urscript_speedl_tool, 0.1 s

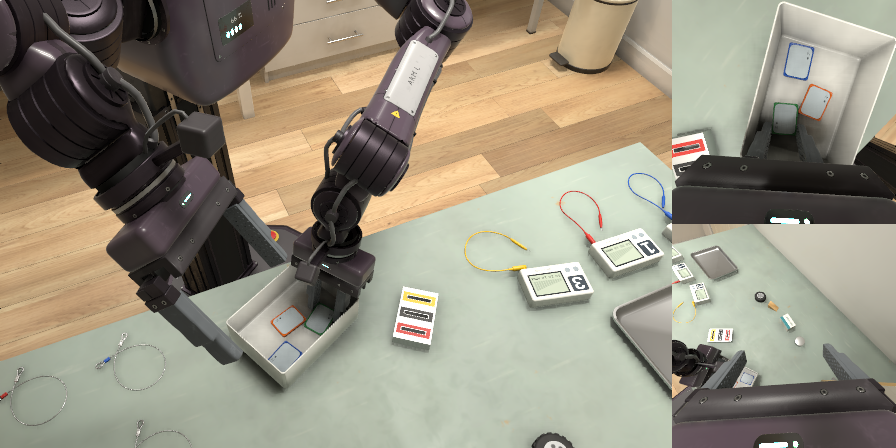R -80 427 258, 57 76 -32, -24 -22 -95, 110. L -20 741 431, -11 97 -20, -86 1 52, 35. Camera 761, -1 78 62, 100 1 0

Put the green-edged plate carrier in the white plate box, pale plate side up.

speedl(in_tool([0.002, -0.005, -0.001, 0.00, 0.00, 0.00]), a=5) # right
rq_move(0) # right
speedl(in_tool([-0.010, -0.008, -0.001, -0.05, -0.07, -0.02]), a=5) # left
rq_move(181) # left
